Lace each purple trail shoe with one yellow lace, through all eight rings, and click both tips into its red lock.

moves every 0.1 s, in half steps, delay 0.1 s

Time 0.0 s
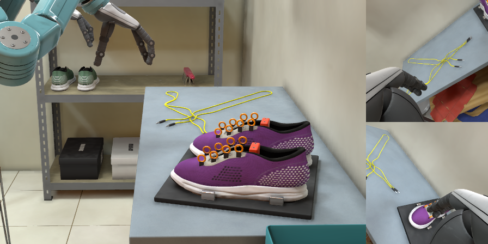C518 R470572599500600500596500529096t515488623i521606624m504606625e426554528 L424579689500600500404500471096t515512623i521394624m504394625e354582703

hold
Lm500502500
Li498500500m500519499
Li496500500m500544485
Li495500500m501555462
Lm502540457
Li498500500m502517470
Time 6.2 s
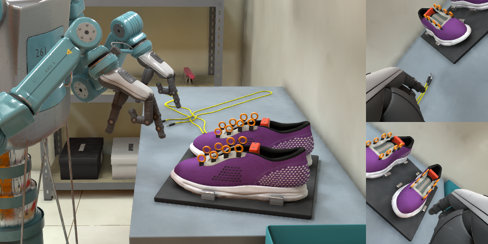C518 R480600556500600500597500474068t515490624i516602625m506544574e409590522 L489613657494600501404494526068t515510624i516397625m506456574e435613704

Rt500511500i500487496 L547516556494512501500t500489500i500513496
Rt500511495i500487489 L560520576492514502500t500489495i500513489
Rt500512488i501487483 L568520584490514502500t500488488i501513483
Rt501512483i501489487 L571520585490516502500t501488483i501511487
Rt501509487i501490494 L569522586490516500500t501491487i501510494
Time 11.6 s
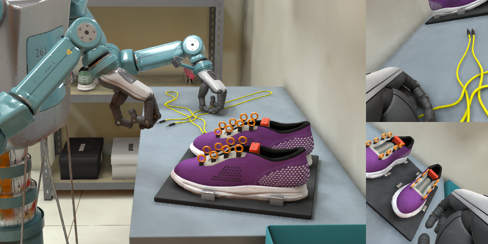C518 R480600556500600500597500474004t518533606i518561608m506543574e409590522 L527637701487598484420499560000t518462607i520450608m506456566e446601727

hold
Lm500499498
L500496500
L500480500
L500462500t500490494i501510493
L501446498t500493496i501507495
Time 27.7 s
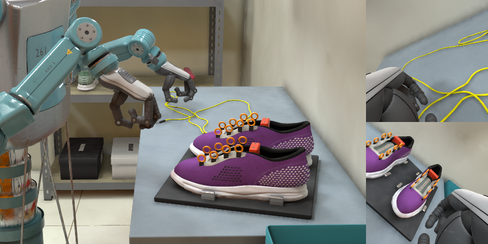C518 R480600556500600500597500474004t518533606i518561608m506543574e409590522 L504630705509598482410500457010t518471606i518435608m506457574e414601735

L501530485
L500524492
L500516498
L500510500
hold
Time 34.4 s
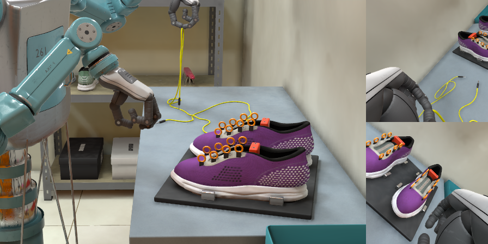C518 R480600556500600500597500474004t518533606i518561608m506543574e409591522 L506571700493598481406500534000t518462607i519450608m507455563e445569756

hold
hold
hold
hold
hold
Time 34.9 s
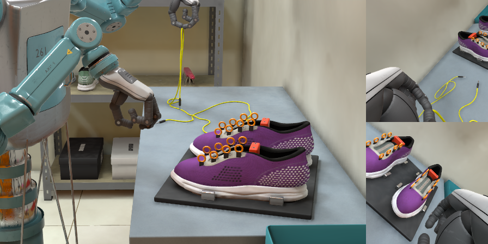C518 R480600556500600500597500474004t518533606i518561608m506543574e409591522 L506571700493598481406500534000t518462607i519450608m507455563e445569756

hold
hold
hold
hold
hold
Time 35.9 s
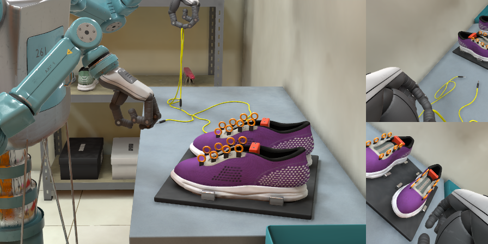C518 R480600556500600500597500474004t518533606i518561608m506543574e409591522 L506571700493598481406500534000t518462607i519450608m507455563e445569756

hold
hold
L501500485500502500500
L501502469500504500500
L499502447500508500500
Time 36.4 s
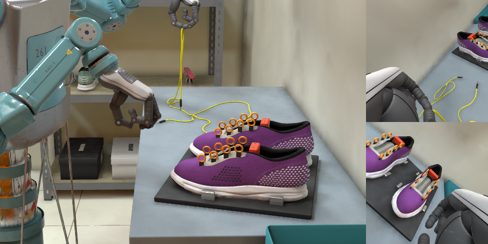C518 R480600556500600500597500474004t518533606i518561608m506543574e409591522 L506571698492598481406500535000t518462607i519450608m507455563e446568756

L497504429500510500500
L496504417500512500500i501506496e542462494
L497506412498512500500t500493496i501507495e557492473
L498504410498512499500t501492496i502508495
L498504408498512499500t501491495i501508494
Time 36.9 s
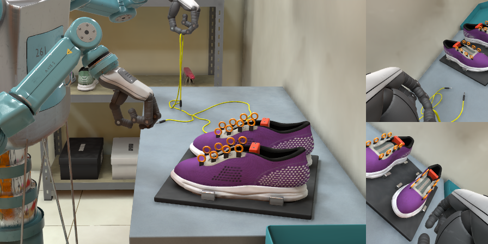C518 R480600556500600500597500474004t518533606i518561608m506543574e409590522 L505572679490598482410499543000t519462607i522450608m507455563e455560755

L498504408500514500500t500492496i500507495
L496504410500514500500t500493497i501507496
L497504422500510500500t501494497i502506496
L497504439498508500500t501495497i501505496
L498506466i498505496
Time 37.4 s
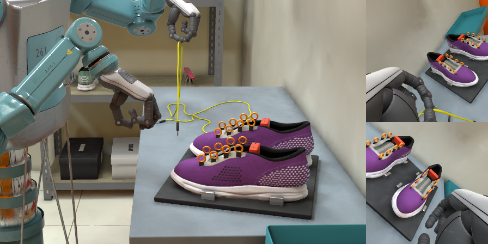C518 R480600556500600500597500474004t518533606i518561608m506543574e409590522 L505573657488598483415499552000t519462607i523450608m507455563e473568737

L500508492
L501512512500502498500
L501514520
L500516525500500500500
L500518527
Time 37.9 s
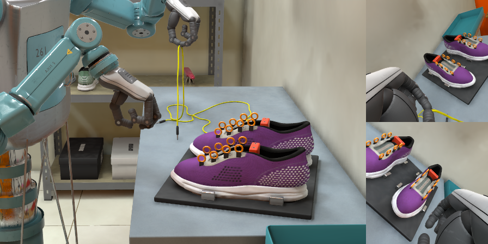C518 R480600556500600500597500474004t518533606i518561608m506543574e409590522 L505576657488598483416500554000t517462607i519450608m507455563e473570736

L502520533
L503520536
L502520541
L502522543
L502526551
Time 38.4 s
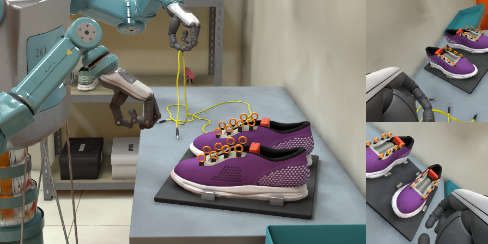C518 R480600556500600500597500474004t518533606i518561608m506543574e409590522 L505581666488598482416500554000t517462607i519450608m507455563e464569745

L502530557
L502534565
L503538569e433454547
L502540567t501494497i501506496e436478534
L502544565t502493497i502507496e442514516
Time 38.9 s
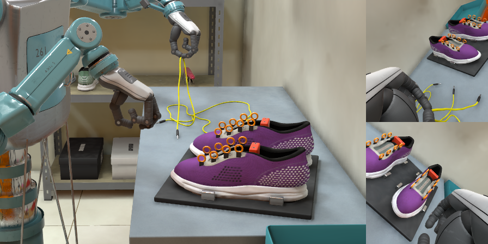C518 R480600556500600500597500475004t518533606i518561608m506543574e409590522 L506590682489598482416500554000t517462607i519450608m507455563e448560758

L501554564t502492496i502508495
L502566559t502491495i502509494
L501576553t502490494i502509493
L500580549t502489494i502510493
L501582547
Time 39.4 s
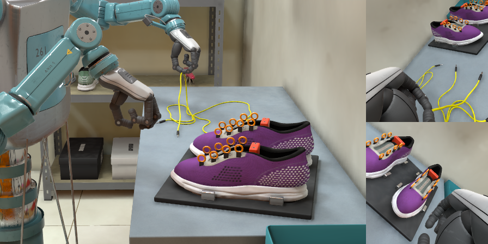C518 R480600556500600500597500474004t518533606i518561608m506543574e408590522 L507606697488598482416500554000t517462607i520450608m507455563e434569759

L501582547
L501582547
L501580545
L501572539
L502560533
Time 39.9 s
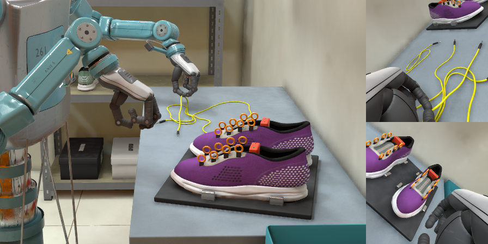C518 R480600556500600500597500474004t518533606i518561608m506543574e409590522 L507627709488598482416500554000t517462607i520450608m507455563e427577757

L501540520
L500520510t501492496i501508495
Lt501495497i501505496
L500502500
hold
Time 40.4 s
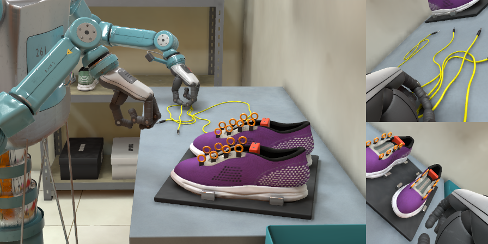C518 R480600556500600500597500474004t518533606i518561608m506543574e409590522 L507634713488598483416500554000t518462607i521450608m507455563e425580755

hold
hold
R500484500 Lt500496498i499504497m500500501
R502468501500500498500 Lt500500499i499498499m500501505
R520456507500498492500 Lt500505500i498490500m500501509
R540454513502498485500 Lt501507500i499488500
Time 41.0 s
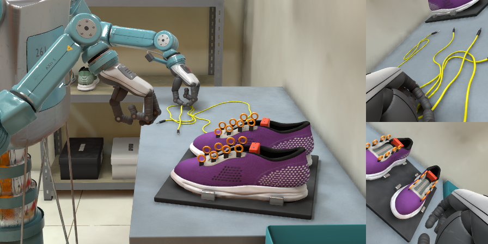C518 R480597556500600500597500475004t518533606i518561608m506543574e411589522 L507634713488598483416500554000t517462606i519449608m507456564e425580755

R564462517504496476500 Lt500506501m500501505
R582476523506496468500 L500496500t500503500i499496500m500500504
R593486526505496464500 L500484500
R597490527507496461500 L501472498
R597490527507494461500 L504464484500494500500
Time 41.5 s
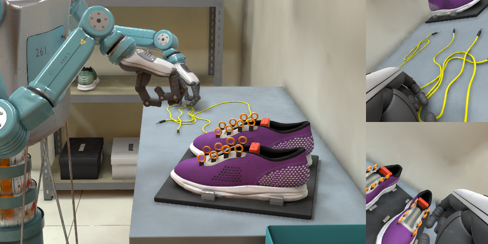C518 R498589561522597504595479477004t518533606i518561608m506543575e419590527 L507633713489598483416500554006t517468606i518437608m507457574e425579756

R596492528507494461500 L508462467500488500500
R596492528505496462500 L514474441500478500500
R591494527505496462500 L519488419500470500500
R573494521504496468500 L524496405500464500500
R551498514505496478500 L524498399500462500500
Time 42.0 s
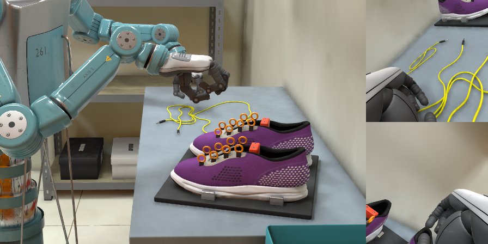C518 R524586568552585510584451479004t518533606i518561608m506543575e424595536 L510626701491598482409499541007t517469606i518437608m507457575e429580755

R529498507503498487500 L526500397500460500500
L526500399500460498500e545584406
L527498401500462498500
L523500404500462498500
L521504412500462500500
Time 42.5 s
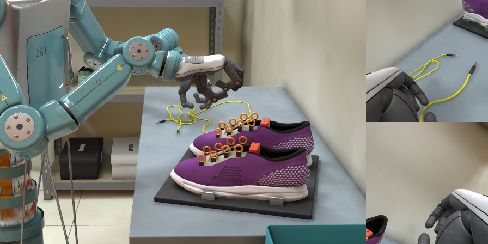C518 R532585570561579513579442480004t518533606i518561608m506543575e426596540 L517626675497598480400499508007t517469606i518437608m507457575e441598734

L518508423500462500500
L517508434500464500500
L513510445500466498500
L509508461501474498500
L504506476502484500500
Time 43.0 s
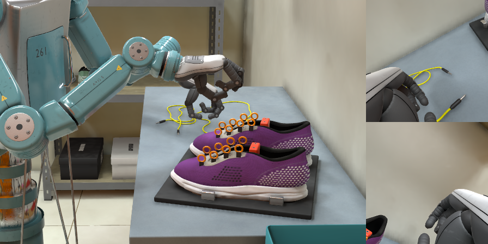C518 R532585570561578513579442480004t518533606i518561608m506543575e425596540 L522628656504598480403499475007t517469606i518437608m507457575e448608709

L503502489
hold
L500500500
hold
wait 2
L503508495
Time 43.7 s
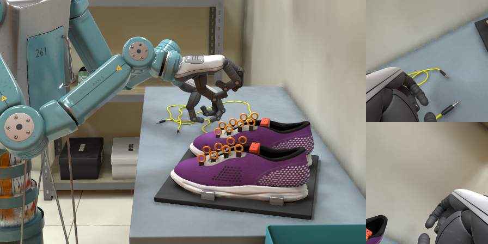C518 R532585570561578513579442480004t518533606i518561608m506543575e425596540 L522628652506598481405500468007t517469606i518437608m507457575e449608704

L507518488
L510530481
L511534479
L508530484
L504522493
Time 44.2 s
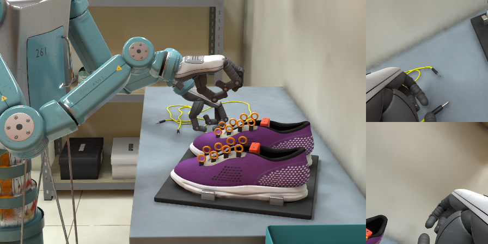C518 R532585570561578513579442480004t518533606i518561608m506543575e425596540 L524634648506598481405499469007t517469606i518437608m507457575e449609701

L501516498
L500510500
L500506500
L498504500500498500500
hold
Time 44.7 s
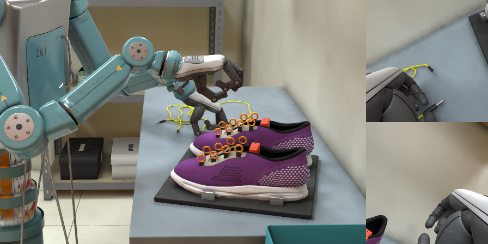C518 R532585570561578513579442480004t518533606i518561608m506543575e425596540 L525637648506598481405500468007t517469606i518438607m507457575e448609700

hold
Lt500498501i500502501
Lt500496501i500505501
L500502500
Lt500497500i501505500
Lt500498500i501505500
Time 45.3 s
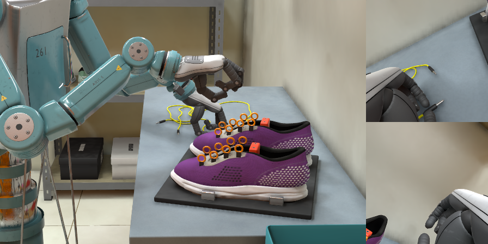C518 R532585570561578513579442480004t518533606i518561608m506543575e425596540 L525637648507598481405500468001t518465607i518442608m507457575e448609700

Li501505500
Lt500498500i500505500
Lt500501499i500501499m500500499
Lt500499498i500502498m500500497
hold
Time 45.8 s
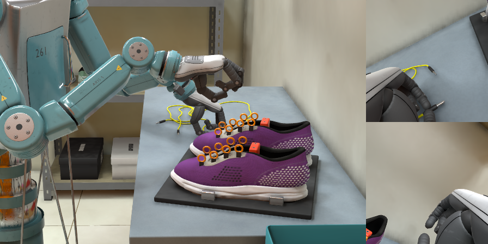C518 R532585570561578513579442480004t518533606i518561608m506543575e425596540 L525637648507598481405500468000t518464606i519446608m507456574e448609700

Lt501496499i501503499m500500497
Lm500500497
hold
Lt500497499i500503499m500500498
hold
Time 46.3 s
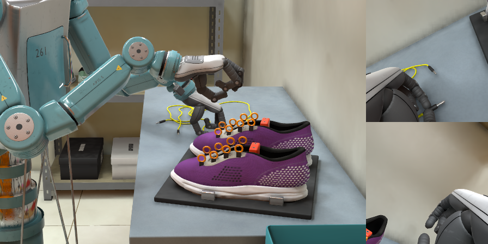C518 R532585570561578513579442480004t518533606i518561608m506543575e425596540 L525637648506598481405500468000t518463606i520447608m507456569e448609700

hold
hold
L500498502
L500492502
L500486500
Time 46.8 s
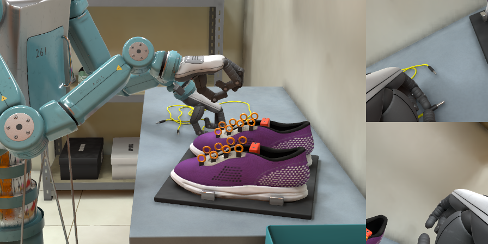C518 R532585570561578513579442480004t518533606i518561608m506543575e425596540 L525637648506598481405500468000t518463606i519447608m507456569e448609700

L500480500t501496498i501505497m500500499
L500486500
L500494500t501495498i501506497m500499498
Lt500494498m500500497
Lt500496499i501504498
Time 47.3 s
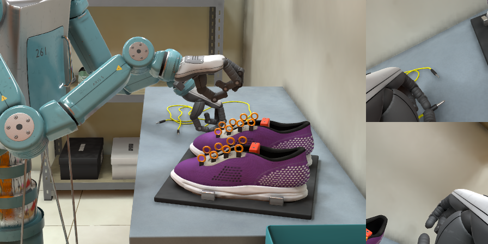C518 R532585570561578513579442480004t518533606i518561608m506543575e425596540 L525634648506598481405500468000t518464606i519447608m507456567e449609700

Lt500497499i501503498m500500498
R499504504499500502500t500498500i500502500 L501496498500502500500t500496498i501505497
R497510513498502507500 L501490496500504500500m500499499
R493520531498502515500 L504480491499510502500m500499499
R489532548496504524500 L507470480500518506500t501495498m500499499
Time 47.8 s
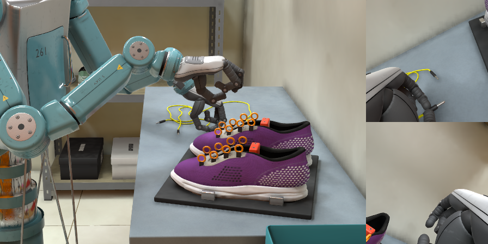C518 R531586572558581511581445479006t517531606i518562608m506543575e426596540 L525632647506598481405500470000t518463606i519447608m507455564e450609700

R488542559495504528500e531496535 L509462471500526508500e542480494
R489544563493504531500 L511458462499532511500e549474490
R489546564495504530500e536490538 L513460453497534511500
R491544564494504526500e537484532 L517464444495536512500
R496540559497502519500e528488530 L521468437493536512500
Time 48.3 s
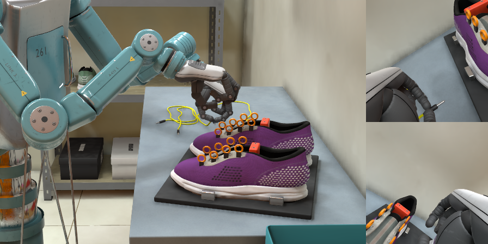C518 R527598587536593506591466478007t517531606i518563608m506543575e434595550 L527623638492598479401491495000t518463606i519447608m507455563e460604697

R503534553499502511500e519496534 L525470428490534511500e554458468
R507532546500500506500 L523476428490530511500t500495497m500500499e553456474
R510532539 L519482434492526508500t500494497i501507496e549456480
R508532531 L511490446493520506500t501493496i502508495e535464485
R505530521 L503498462495510503500t501492496e521476493
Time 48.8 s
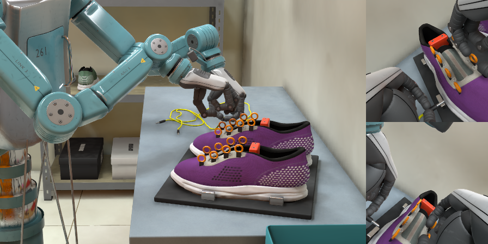C518 R528607599529596504594473478007t517531606i518563608m506543575e439594558 L532616620477595477404483523000t518463606i519447608m507455563e473593689

R503526512 L499504478e510488498
R501518506 L500504490t500496498i499505497e507494504
R500510502 L501502496e505496505
hold
hold
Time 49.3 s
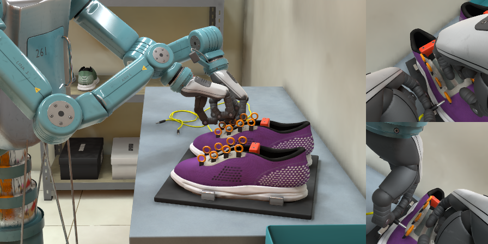C518 R529612602529596504594473478007t517531606i518563608m506543575e438596560 L532617616476594476405482526000t518463606i520447608m507455563e477589689

hold
hold
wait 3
R501502504 L499500496504498499500
R501506506500500498500 L500500490508496498500
R502508508 L498498484506496499500
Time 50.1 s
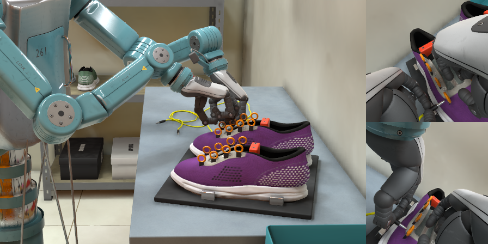C518 R529612602529596504594472478007t517531606i518563608m506543575e438596560 L532617615476595477405482525000t518464606i520447608m507455563e477589688

R502510508499500496500 L496498483504496499500
R502510508 L495498481
R501510504499500496500 L496498483
R500508502 L497498486
R500506500 L498500490
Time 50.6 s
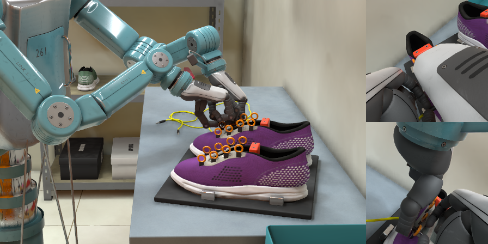C518 R530615604532595504593469479007t517531606i518563608m506543575e437597562 L531616611477595479404482522000t518464606i520447608m507455563e477588683

L499500494
hold
hold
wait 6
Rt500504500i500496500
R498502500t500505500i500495500
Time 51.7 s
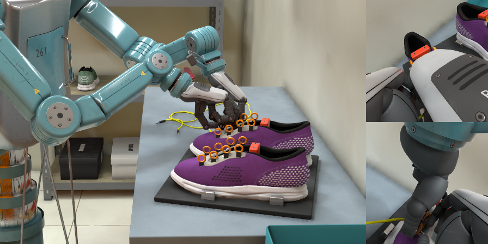C518 R530615604532595504593469478007t517531606i518563608m506543575e437597562 L530616610477595479404482522000t518464606i520447608m507455563e477588683

hold
Ri500495500
Ri500495500
Rt500501500i501495500
Rt500502500i501495500
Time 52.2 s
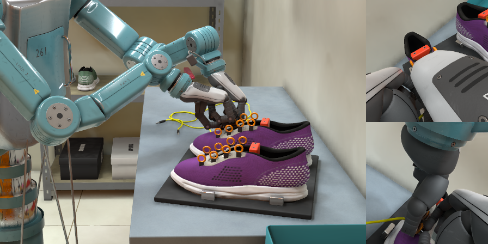C518 R529615604532595504593469479000t517536606i519555608m506543574e437597562 L530616610477595479404482522000t518464606i520447608m507455563e477588683

Rt500503500
Rt500503500
Rt500504500
Rt500501499i500497498m500500499
Rt501505496i501493495m500500497
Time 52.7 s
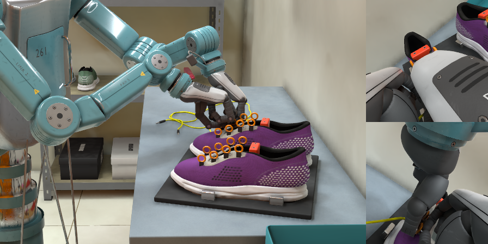C518 R529615604532595504593469478000t517539607i519552609m506543574e437597562 L530616610477595479404482522000t518464606i520447608m507455563e477588683

Rt501509494i502489493
Rt501510494i502489493m500500497
Rm500500497
Rm500500497 Lt501495498
Rm500500497 Lt501496498i500504497
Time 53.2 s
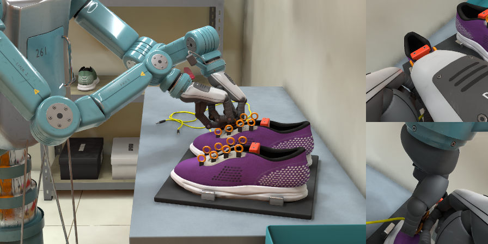C518 R529615604532595504593469478000t518538606i520551608m506543570e437597562 L530616610477595479404482523000t518464606i520447608m507455563e477588683

Rm500500497 Lt500498499i500502499
Lt500501500i500499500
Rm500500497 Lt500501500
Lt500502500i500498500
Lt500502500i500497500
